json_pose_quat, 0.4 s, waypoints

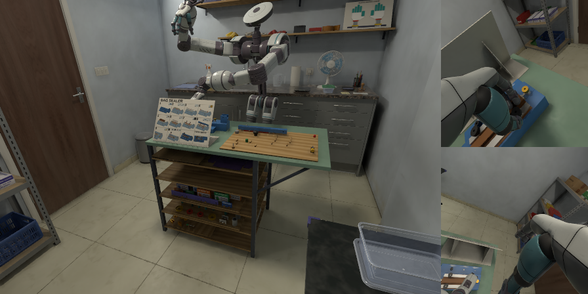R 650 -220 1494, 0 0 -100, 100 0 0, 119, tips 21 -14 152, 30 130 154, 6 130 155. L 646 -192 918, -1 -2 -100, -100 -1 1, 25, tips 21 -35 153, 33 -81 155, 9 -81 155. Base. Camera 1834 1044 1395, -70 -58 -41, -63 78 -4
{"right": {"position": [0.650, -0.220, 1.494], "rotation": [0.000, -0.707, -0.707, 0.000], "gripper": 0.119, "thumb": [0.021, -0.014, 0.152], "index": [0.030, 0.130, 0.154], "middle": [0.006, 0.130, 0.155]}, "left": {"position": [0.646, -0.192, 0.918], "rotation": [0.008, 0.711, -0.703, 0.003], "gripper": 0.025, "thumb": [0.021, -0.035, 0.153], "index": [0.033, -0.081, 0.155], "middle": [0.009, -0.081, 0.155]}, "base": [0.000, 0.000, 0.000]}

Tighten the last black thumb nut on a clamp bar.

{"right": {"position": [0.650, -0.221, 1.494]}, "left": {"position": [0.645, -0.194, 0.916], "rotation": [-0.001, 0.900, -0.436, -0.003], "thumb": [0.021, -0.036, 0.153]}}
